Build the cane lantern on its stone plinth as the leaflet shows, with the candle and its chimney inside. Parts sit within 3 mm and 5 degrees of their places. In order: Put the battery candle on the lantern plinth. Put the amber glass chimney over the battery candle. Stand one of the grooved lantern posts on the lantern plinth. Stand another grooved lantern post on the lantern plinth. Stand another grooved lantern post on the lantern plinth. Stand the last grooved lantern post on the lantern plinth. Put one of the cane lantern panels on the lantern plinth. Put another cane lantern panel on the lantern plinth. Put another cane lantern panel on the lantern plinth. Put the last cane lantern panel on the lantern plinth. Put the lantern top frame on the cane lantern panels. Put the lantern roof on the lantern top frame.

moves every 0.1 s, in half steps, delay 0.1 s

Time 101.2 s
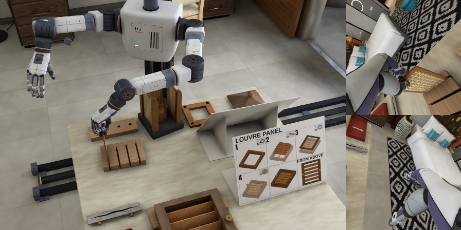C544 R378747550500600500479500402096t515488623i521606624m504606625r487607622l472604602e355736643 L431795530502596474597504523000t515462624i524447626m506446625r490460564l479461557e526750585

L500482500i498510496m499508497r500500497
L500452500r500500497l501500498
L508428504500504500500r500500497l500500498
L525422511500510500500m500507496r500500497l500500498
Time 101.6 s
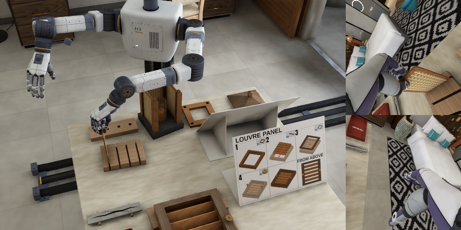C544 R378747550500600500479500402096t515488623i521606624m504606625r487607622l472604602e355736643 L431787531502596474597504522000t515462624i525448626m506447625r490460561l479460555e526747585

L545424520500520500500e548472503
L565428525500530500500t502483494r500499497l500499498e568478506
L578434530500536502500e574486506
L586438534500538502500
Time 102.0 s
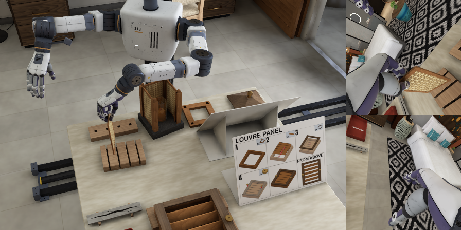C544 R378747550500600500479500402096t515488623i521606624m504606625r487607622l472604602e355736643 L442773535496596473600505504000t515462624i525448625m506447625r490459558l478460553e538742586

L590436535500540500500r500499499l500499499
L592438537502542500500
L592440537502544500500
L592440537502544500500r500499499l500499499
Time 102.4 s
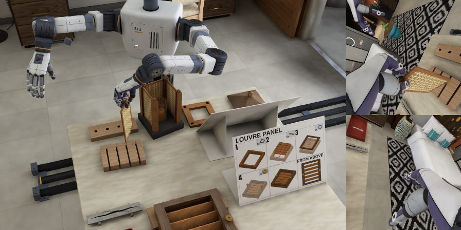C544 R378747550500600500479500402096t515488623i521606624m504606625r487607622l472604602e355736643 L460760542488596475597506476000t515462624i525448625m506446625r490459557l478459552e552742588

L588442537502542500500e545490516
L586442540502542500500e539484516
L584440544502542500500e533482514
L581440550502544500500e527484513
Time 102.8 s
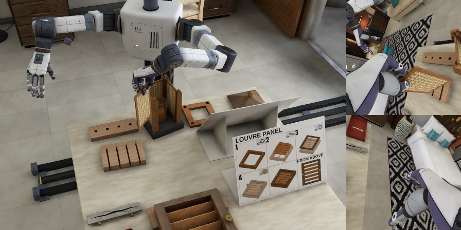C544 R378747550500600500479500402096t515488623i521606624m504606625r487607622l472604602e355736643 L479747552480596480584506447000t515462624i525448625m506446625r490458556l478458551e560740591

L573442556502542500500e525484513
L565444563502542500500e521484513
L553450563502538500500
L539458560502534498500
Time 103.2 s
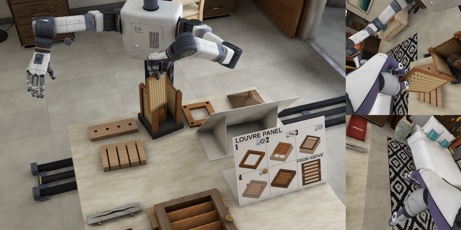C544 R378747550500600500479500402096t515488623i521606624m504606625r487607622l472604602e355736643 L490737562476596486569507428000t515462624i525448625m506446625r490458556l478458551e565737594

L533464560502532498500
L534470568502534498500
L531488562502530500500t503483494r499499500e520502509
L520516545502520500500e524514509
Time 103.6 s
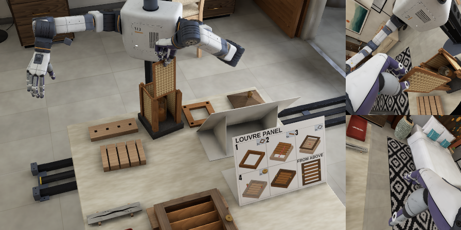C544 R377747550500600500479500402096t515488623i521606624m504606625r487607622l472604602e355736643 L497732575474596491552506415000t515462624i525448626m506446625r490458556l478458551e567736595

L511530523504510500500e520520505
L504522508e510516501
L500508500502502500500e502506500
L498500500e498498500
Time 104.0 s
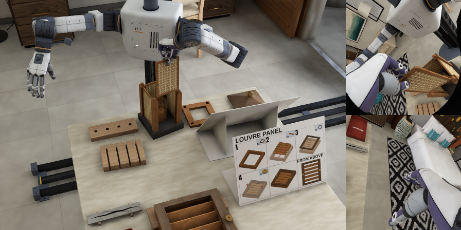C544 R378747550500600500479500402096t515488623i521606624m504606625r487607622l472604602e355736643 L498736578473596494547508412000t516462624i525448626m506447625r490457556l478458551e570739596

hold
hold
L500500498500496502500
L500504498500494504500
